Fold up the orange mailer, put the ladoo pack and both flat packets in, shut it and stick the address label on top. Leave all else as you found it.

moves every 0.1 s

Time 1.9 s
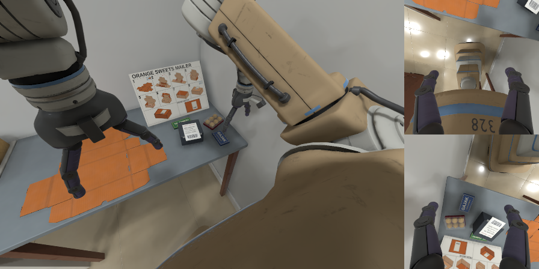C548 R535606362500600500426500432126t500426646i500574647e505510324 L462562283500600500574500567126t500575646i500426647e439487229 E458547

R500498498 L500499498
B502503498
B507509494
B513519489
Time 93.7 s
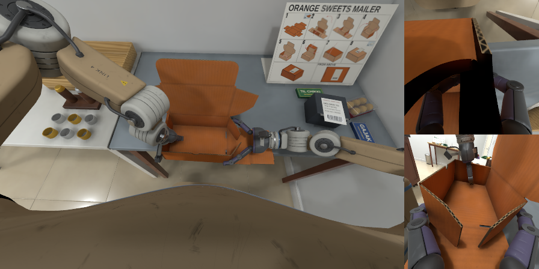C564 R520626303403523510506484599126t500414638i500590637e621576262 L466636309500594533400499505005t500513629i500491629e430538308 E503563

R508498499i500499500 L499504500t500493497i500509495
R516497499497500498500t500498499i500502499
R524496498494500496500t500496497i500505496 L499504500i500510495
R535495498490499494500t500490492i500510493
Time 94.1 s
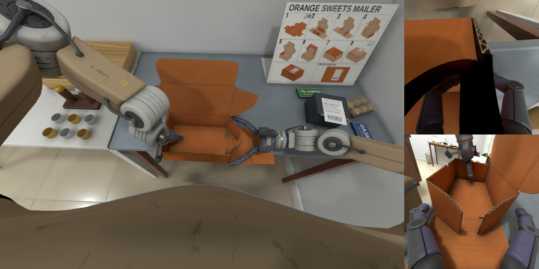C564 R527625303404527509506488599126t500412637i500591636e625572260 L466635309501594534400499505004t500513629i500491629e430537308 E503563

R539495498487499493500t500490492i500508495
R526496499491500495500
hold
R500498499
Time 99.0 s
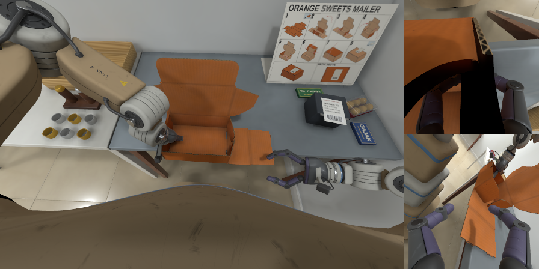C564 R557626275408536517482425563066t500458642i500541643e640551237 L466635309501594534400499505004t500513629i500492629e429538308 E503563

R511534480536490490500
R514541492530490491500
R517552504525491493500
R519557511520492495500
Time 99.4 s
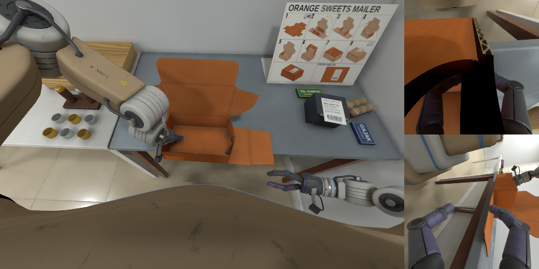C564 R562641271410538521467409525066t500458642i500541643e637561238 L466635309501594534400499505004t500513629i500492629e429538308 E503563

R512539509512495497500
R504513504504498498500
R500500500
hold
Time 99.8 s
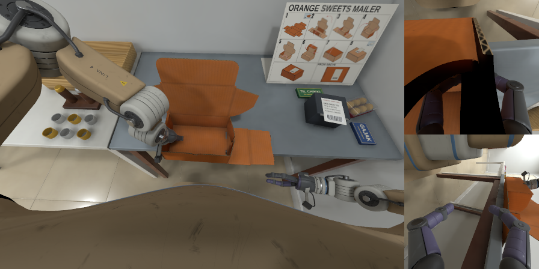C564 R566654274410537521464407508066t500458642i500541643e633569241 L466635309501594534400499505004t500513629i500492629e429538308 E503563

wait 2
R499499500
hold
R500499500
hold
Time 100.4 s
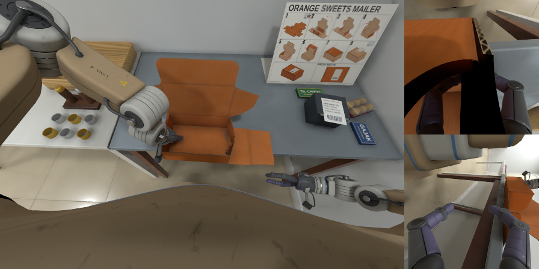C564 R567654274410538521463407509066t500458642i500541643e633569241 L466635309501594534400499505004t500513629i500492629e429538308 E503563

hold
hold
R497498521501500501500
R496497540501501503500
R497493536501501503500
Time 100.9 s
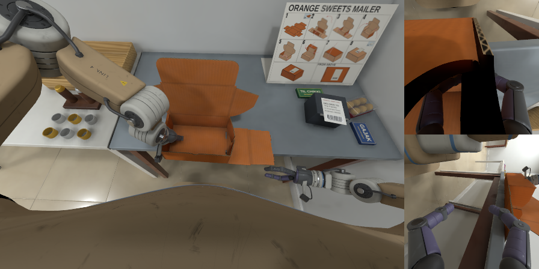C564 R566654280409536521465407508066t500458642i500541643e631571244 L466635309501594534400499505004t500513629i500492629e429538308 E503563

R499488518e500497510
R499476506501500501500
R498465501501500502500
R495458499501500503500
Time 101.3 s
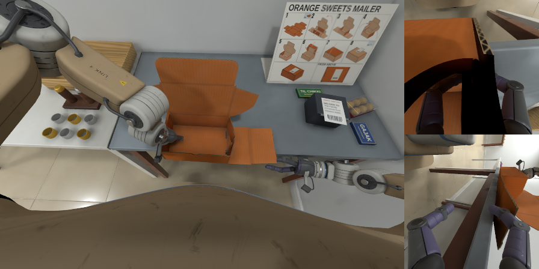C564 R565645287408533522468406507066t500458642i500541643e634566245 L466635309501594534400499505004t500513629i500492629e429537308 E503563

R492455500501499504500
R485456501501497504500
R478459502501496504500
R472462505501495503500
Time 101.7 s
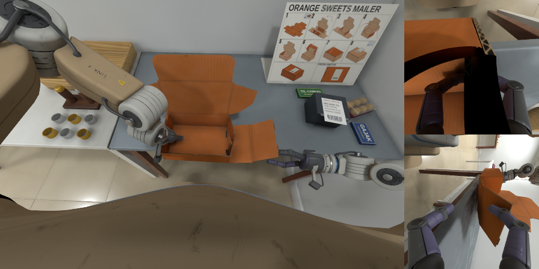C564 R560627288406528520472404506065t500458642i500540643e638556242 L466635309502594534400500506005t500513629i500491629e428537308 E503563

R469465507500495502500i500502500
R466471509500496501500
R463476512500496500500i500503500
R460482514500495499500i500504501
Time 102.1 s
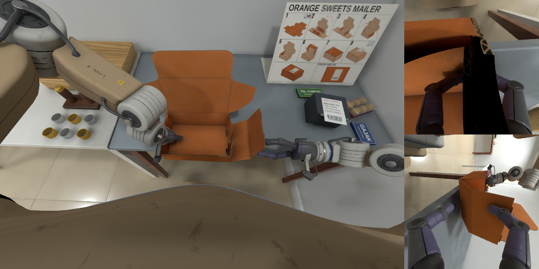C564 R546614292405527514474404504064t500458642i500539642e638555246 L466635309502594534400500506004t500513629i500492629e428537308 E503563

R459487516500495497500i500504501e489510529
R457493519499496495500e484512535
R457500520499496492500e480511539
R466506519501498488500
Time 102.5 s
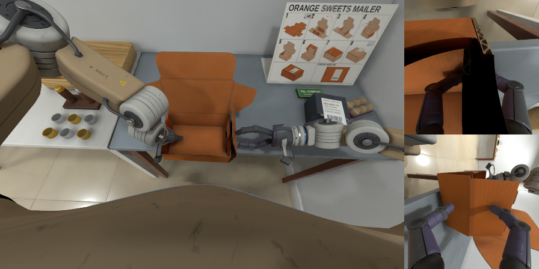C564 R528612299406533507467406502068t500458642i500543643e631561260 L466635309501594534400499505004t500513629i500492629e429538308 E503563

R476507516503499486500
R488505509502500490500i500499500
R495501503501500495500i500498500
hold
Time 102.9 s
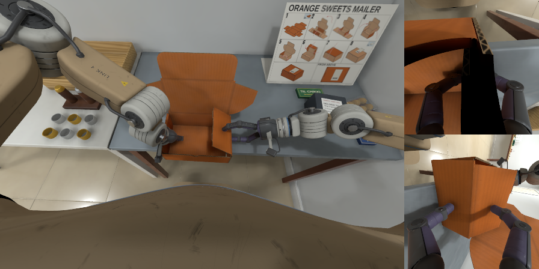C564 R522615303411545507455411499069t500458642i500544643e626561267 L466635309500594534400499505004t500513629i500492629e430538308 E503563

Ri500497500
R497501499500500496500t500503498i500492493
R489507500498501478500t500505494
R483514500498501460500i500493493
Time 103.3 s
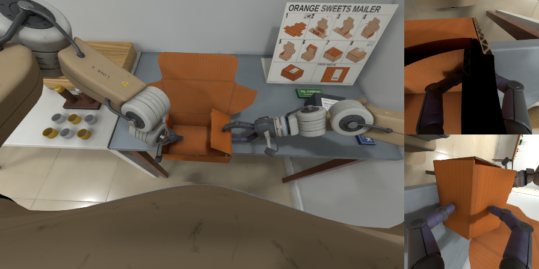C564 R520617303417556506444417501061t500461639i500539638e623560272 L466635309500594534400498505004t500513629i500492629e430538308 E503563

R486516502500502459500t500503496i500495496
R492517502502502467500t500504501i500494500
R496516501503502474500t500502504i500494501
R498515500503502479500t500502502i500493499e454488528
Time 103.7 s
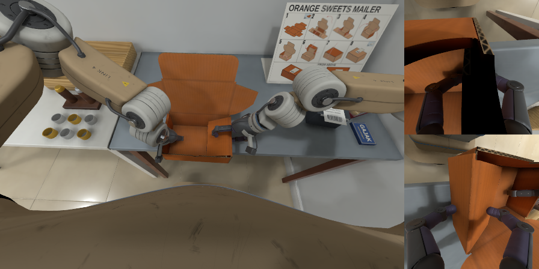C564 R518624304453588509412453501053t500465638i500534635e603552292 L467636309500594534400498505004t500513629i500492629e431538308 E503563

R499513499504502483500t500502500e460490521
R500511499504502487500t500503498i500496498
R501508499504501489500t500503498i500497498
R501506499504501490500t500501498i500496497
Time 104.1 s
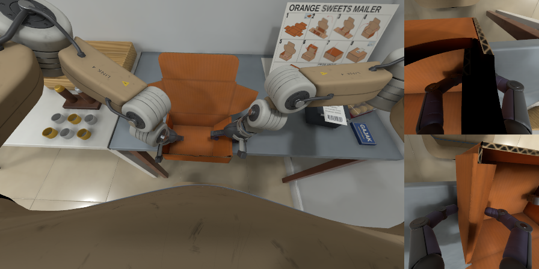C564 R519629304472595516404471501046t500468637i500530633e589549299 L467635309500594534400498505004t500513629i500492629e431537308 E503563

R502506499504501491500t500501498i500495497
R502505499504502492500t500503495i500492496e477493506
R502503499505502493500t500505494e478489506
R501501499504501495500t500505495i500493498
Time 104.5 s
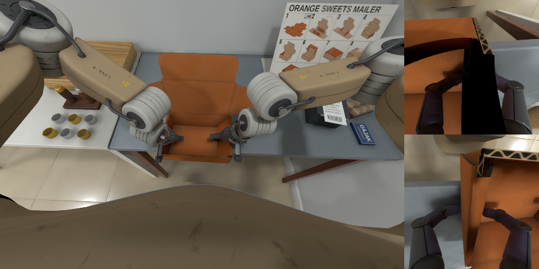C564 R520632304483596523402483502037t500471631i500525629e579547301 L467636309500594534400498505004t500513629i500492629e431538308 E503563

Rt500507496i500490498
Rt500506498i500490498
Rt500505499i500490498 L500499499500500500500
Rt500505499i500491497
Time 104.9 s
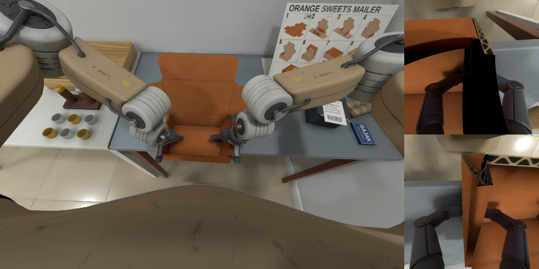C564 R521632304485596524401485502025t500477628i500518628e578546302 L467635309500594533400498505004t500513629i500492630e431537308 E503563

Rt500507498i500490496
Rt500508497i500489495
Rt500509497i500487495
Rt500510496i500487494 Lt500492495i500511493
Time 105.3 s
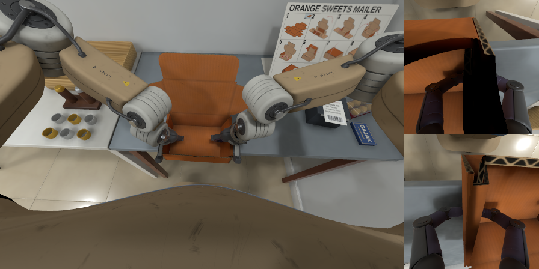C564 R521632304485596524401485502023t500478629i500517629e578546301 L467635309500594534400498505004t500513629i500492630e431537307 E503563

R500499499502501497500t500511495i500486493e492494503 L499501499501500499500t500487492i500517488
R503499498504501494500t500512495i500485492e478487503 L499503499501501498500t500485491i500520485
R504499498504502492500i500484492e473485503 L499504499t500484491i500521485
R505499499503502492500e477488502
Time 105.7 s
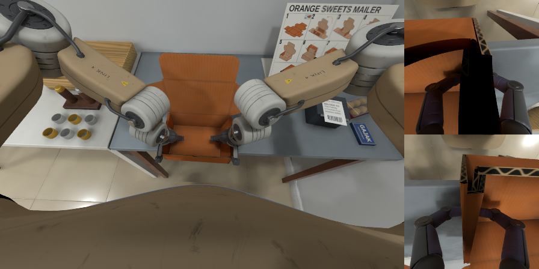C564 R521632304492596528400490503022t500479630i500518629e571542303 L467636309501594534400499505004t500512629i500492629e431538308 E503563

R506499500502502492500t500511493i500482490e478488501
R507498500502502493500e480490499
R507498500502501495500t500511493i500479489e487492499
Ri500479489e494491500
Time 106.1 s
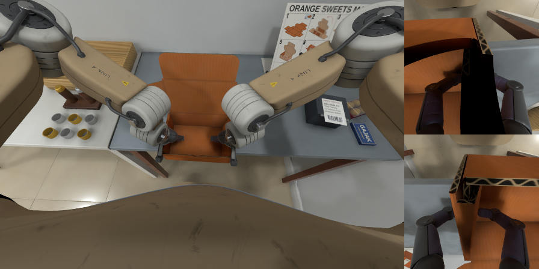C564 R523631304500595531400498505018t500482629i500517629e563537303 L467636309501594534400499505004t500512629i500491629e431538308 E503563

R504499500i500480489
Rt500511494i500479489
Rt500511495
Rt500511495i500483491
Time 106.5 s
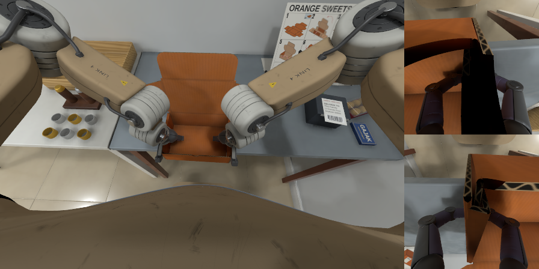C564 R523631305501595531400499505005t500487627i500509627e562536303 L467635309501594534400499505004t500512629i500491629e430537308 E503563

Rt500511495i500483491
R501500500501501499500t500509496i500486493
R502503501503501499500t500507497i500488494e492500498
R502506501503500499500t500506497i500490495e491499498
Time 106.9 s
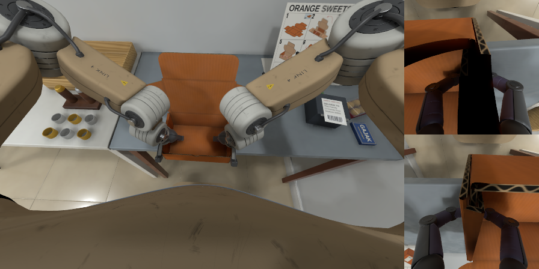C564 R524631305502595532400500505004t500488628i500509628e560536302 L467635309501594534400499505004t500512629i500492629e430537308 E503563

R502507500t500505498i500491496e494500498
R502508500t500504498i500492497e498503499
R501510500t500503499i500493497
R501509499
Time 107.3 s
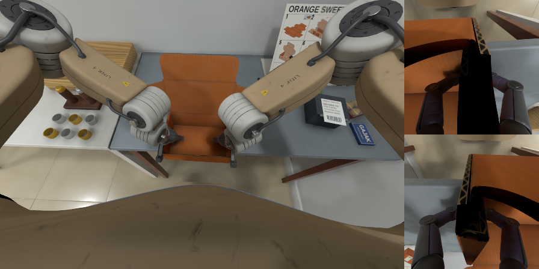C564 R524634305502594534400500505005t500488627i500509628e558536302 L467636309501594534400499505004t500512629i500491629e431538308 E503563

R501508499t500502500i500493498
R501507499i500494498
R501507499
R501508499
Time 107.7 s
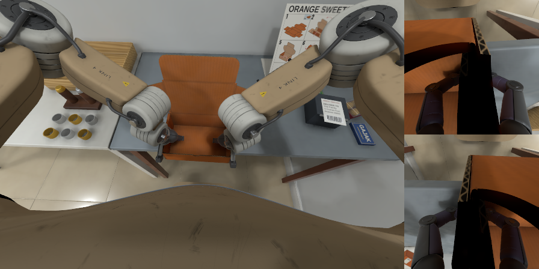C564 R524636305502594534400500505005t500488628i500509628e558537302 L467636309501594534400499505004t500512629i500492629e431538308 E503563

R501509499
hold
hold
R500504499 L499503499
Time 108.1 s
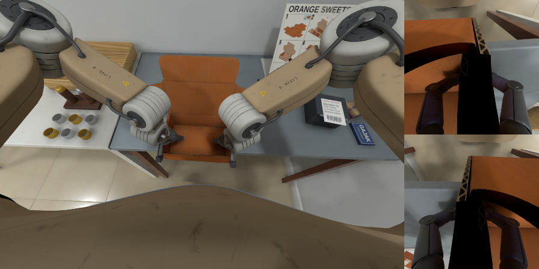C564 R524636305502594533400500505005t500487628i500509628e559538302 L467636310501594534400499505004t500512629i500492629e431538308 E503563

R499501499501500500500t500503499i500493497 L499502499t500487492i500518488
R499499499 L500500499501500499500t500489494i500516490
R499498499t500505498i500492496 L500498499t500490495i500514492
R499493499 L499493499t500491495i500512493
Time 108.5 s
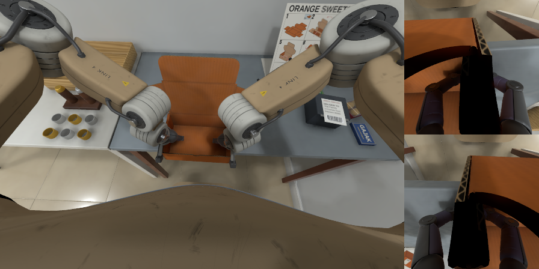C564 R524636305502594533400500505005t500487628i500509629e558537302 L467636309500594534400499505004t500512629i500492630e431538307 E503563

R499489499i500491496 L499489499t500491495i500511493
R500492498t500506498 L500491498t500492496
R500496498500500500500 Li500510493
Lt500493496i500510494
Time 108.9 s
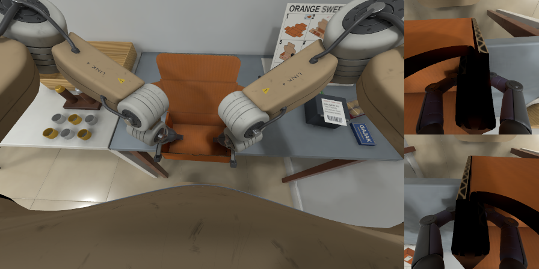C564 R523633305502594534400500505004t500487629i500509630e558535302 L467633309501594534400500505004t500512630i500491630e431536307 E503563

hold
B500499500
B503493500
B508481500
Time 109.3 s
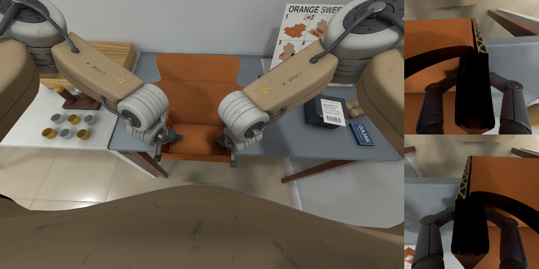C564 R524633305502594534400501505004t500487629i500508630e559535302 L467633309502594534400500505004t500512630i500491630e431536307 E503563

B514467500
B518456500
B521449500
B522445500
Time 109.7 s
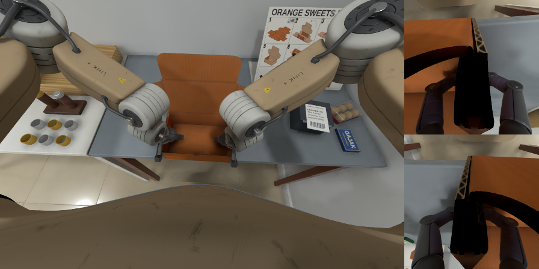C564 R524633305502594533400500505004t500487629i500508630e556535301 L467633309501594534400500505004t500512630i500491630e428536306 E503563

B523444500
B521449500
B518457500
B513468500
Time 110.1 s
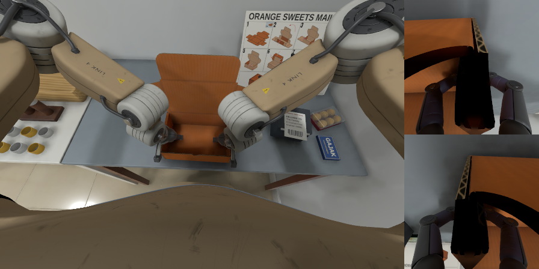C564 R523633304501594533400500505004t500487629i500508630e555535301 L466633308501594534400499505004t500512630i500491630e428536306 E503563

B508481500
hold
hold
R499499499
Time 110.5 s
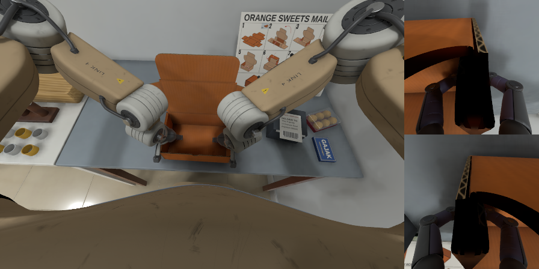C564 R523633304502594534400500505004t500487629i500508630e558535302 L467633309501594534400500505004t500512630i500491630e430536307 E503563

hold
Li500509494
hold
hold
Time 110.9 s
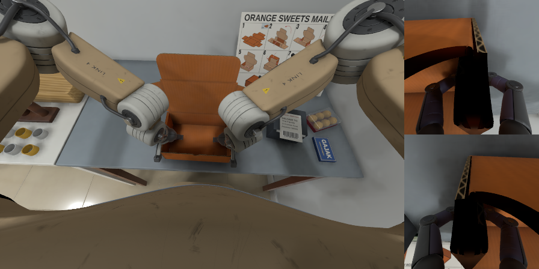C564 R523633305502594533400500505004t500487629i500508630e558535302 L467633309501594534400500505004t500512630i500491630e430536307 E503563

R504500507 L504499507
R508500516 L508499516499500501500
R512500525 L512499523499499501500
R513499530500499500500 L513498528
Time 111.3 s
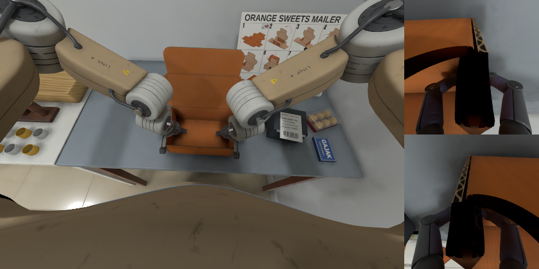C564 R527634313502594533400500505004t500487630i500508630e564535302 L470633317500594533400499504004t500512630i500491630e430536307 E503563

R514498533 L514498531
R515498534500499500500 L515498533501499500500
R515498535e519496500 L515499533
R514499531e513496500 L513499530
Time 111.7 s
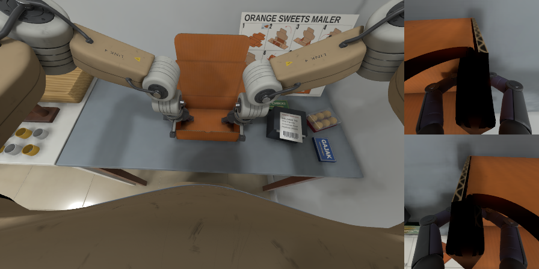C564 R533634328502594533400500504004t500487630i500508630e573534302 L476634331500594533400498503004t500512630i500491630e433536307 E503563

R511501526501499500500 L510500525
R508503519 L508503518
R504503510 L504504510501499500500
R501504502500500500500 L501504502
